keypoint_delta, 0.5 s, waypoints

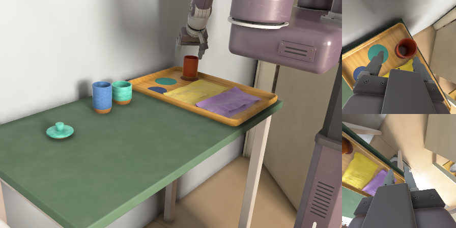R 361 308 1380, 0 100 0, 97 0 25, 30. L 91 364 1365, -9 86 50, 98 0 18, 82. Base. Camera 480, 3 41 91, 100 -6 0

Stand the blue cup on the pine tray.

R500500500499500500499500500 L386483367464513495486513434 B500500500
